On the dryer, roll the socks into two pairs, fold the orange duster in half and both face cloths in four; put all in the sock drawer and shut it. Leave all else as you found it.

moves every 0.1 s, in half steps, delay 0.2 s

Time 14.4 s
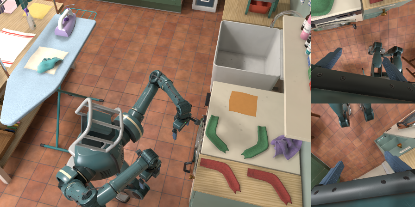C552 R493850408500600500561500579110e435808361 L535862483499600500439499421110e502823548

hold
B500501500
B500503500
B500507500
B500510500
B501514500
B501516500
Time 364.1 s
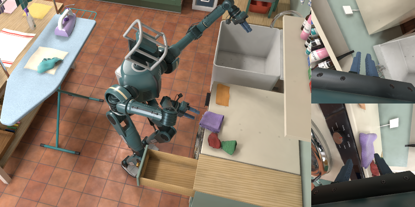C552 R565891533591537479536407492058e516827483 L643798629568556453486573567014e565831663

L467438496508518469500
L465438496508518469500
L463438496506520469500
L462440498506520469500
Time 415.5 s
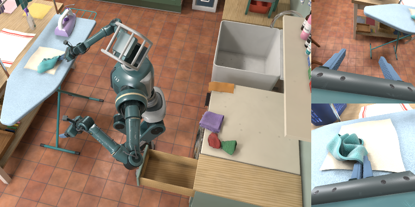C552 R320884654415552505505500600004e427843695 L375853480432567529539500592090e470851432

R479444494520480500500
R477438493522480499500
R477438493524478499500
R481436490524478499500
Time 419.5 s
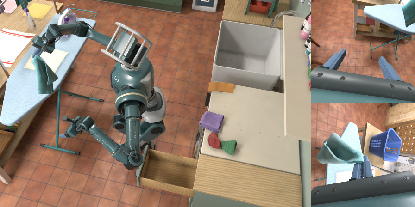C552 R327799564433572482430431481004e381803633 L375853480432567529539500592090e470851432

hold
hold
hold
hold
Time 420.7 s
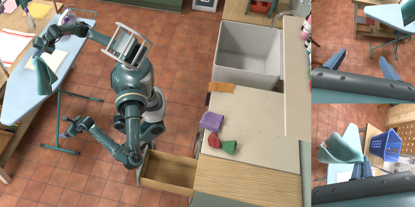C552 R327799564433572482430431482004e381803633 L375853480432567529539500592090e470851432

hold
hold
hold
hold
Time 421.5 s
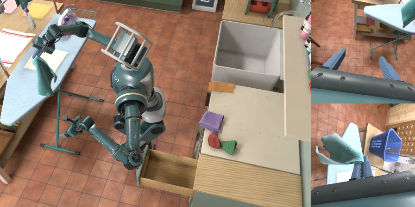C552 R327799564433572482430431482004e381803633 L375853480432567529539500592090e470851432

B500500510
R500500500502500500500 B500500514
B500500519
B500500523
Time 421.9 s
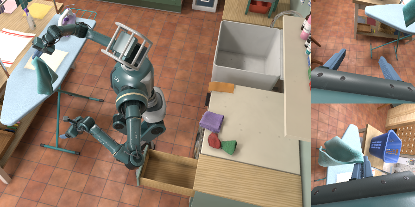C552 R327799561433572481431431480004e379803631 L377853478431567527537500593090e474851432

B500500527
B500500531
B500500535
B500500538
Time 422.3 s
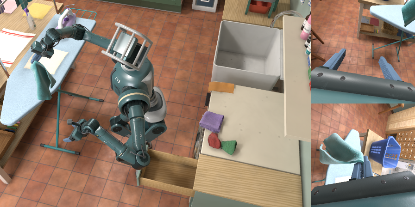C552 R328799551435572477432431475004e375803623 L383853471429567522530500595090e484851433

B500500542
B500500546
B500500550
B500500553
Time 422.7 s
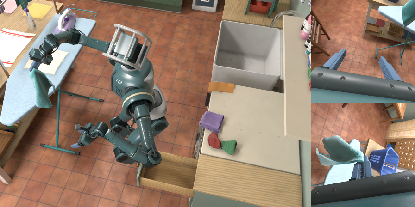C552 R331799534438572469436431467004e368803611 L395853462427567514518500598090e501851435

B500500557
B500500560
B500500563
B500500566
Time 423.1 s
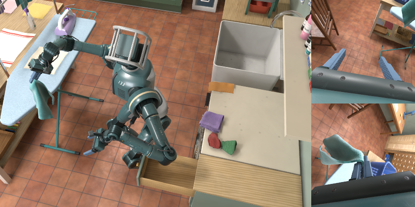C552 R338799512444572459442431457004e362803593 L413853451426567502502500600090e522851442

B500500569
B500500571
B500500573
B500500576
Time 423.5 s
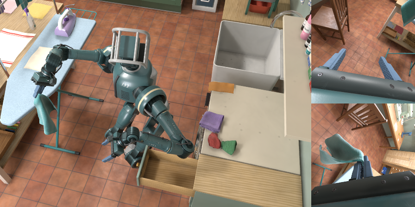C552 R351799486453572449452431446004e359803570 L437853442427567487482500598090e546851455

B500500579
B500500581
B500500582
B500500584
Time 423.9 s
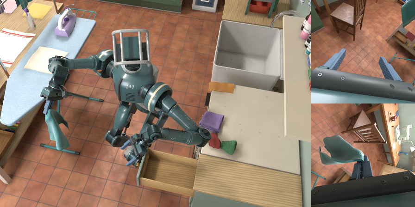C552 R372799461466572440465431437004e361803545 L466853437432567471460500592090e570851476

B500500584
B500500586
B500500587
B500500588
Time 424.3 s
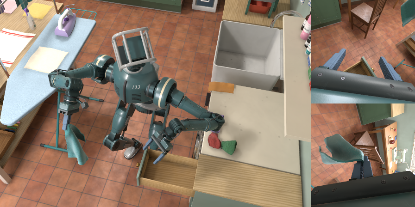C552 R401799440482572433482431430004e370803518 L499853440441567455439500579090e589851504

B500500588
B500500588
B500500590
B500500589
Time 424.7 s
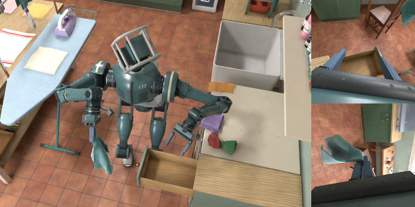C552 R437799427500572431501431428004e386803493 L530853452455567441420499560090e602851537

B500500589
B500500588
B500500588
B500500587
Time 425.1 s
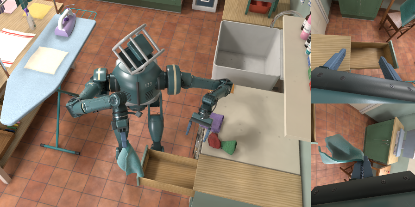C552 R475799422518572433520431431004e408803474 L558853472472567431407499537090e605851572

B500500586
B500500584
B500500583
B500500582
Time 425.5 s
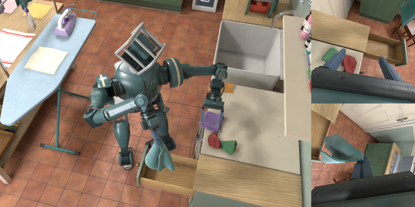C552 R511799428535572440537431438004e434803461 L580853497491567426401499512090e599851606

B500500581
B500500578
B500500576
B500500573
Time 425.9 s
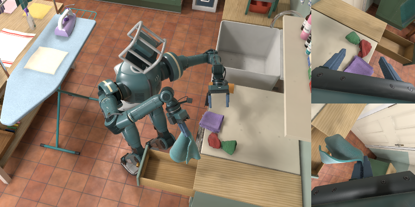C552 R543799442548572450551431449004e460803455 L593853526509567426401499488090e585851636

B500500570
B500500568
B500500565
B500500562
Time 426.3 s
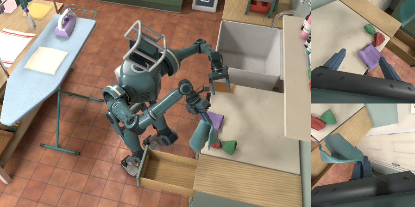C552 R568799461558572462561431461004e484803455 L599853553524567430406500467090e568851658

B500500560
B500500556
B500500553
B500500549
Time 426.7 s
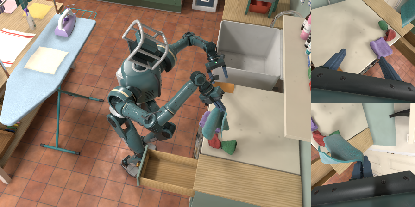C552 R586799481564572473567431473004e504803459 L599853577537567436413500450090e550851674

B500500545
B500500542
B500500538
B500500534
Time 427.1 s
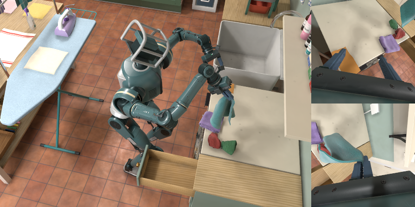C552 R597799498567572483570431483004e518803465 L596853595546567442422500438090e534851684

B500500530
B500500526
B500500522
B500500518
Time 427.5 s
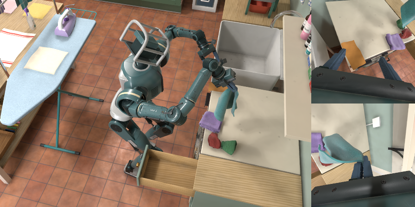C552 R603799511568572489571431490004e527803470 L593853608551567446428500431090e523851690

B500500514
B500500509
B500500505
B501501502
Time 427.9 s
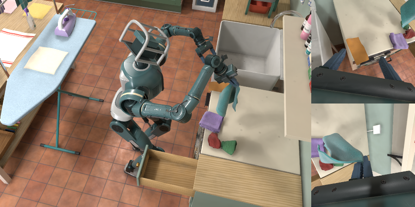C552 R606799518569572493572431493004e531803472 L591853614554567449432500427090e518851692

B504506500
B510513500
B515521500
B520527500
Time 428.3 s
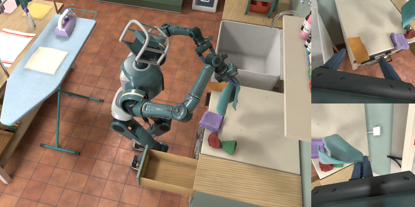C552 R607798519569572493572431494004e534803475 L591852615554567449432500427090e520851694

B522531499
B524533500
B525534500
B524532500
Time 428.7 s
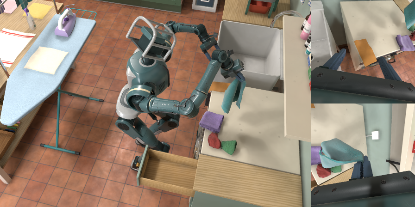C552 R618799529569572493572431494004e545803485 L603853625554567449432500427090e531851704

B521529500
R498498498 B518524500
B514518500
B508512500
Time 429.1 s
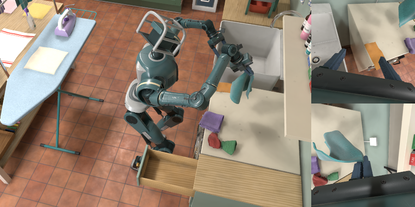C552 R631799540569572493572431494004e558803495 L615853636554567449432500427090e543851714

hold
hold
hold
hold
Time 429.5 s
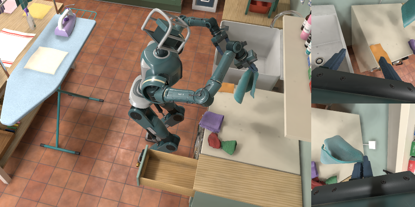C552 R635799544569572493572431494004e560803498 L619853639554567449432499427090e546851717

hold
hold
hold
hold
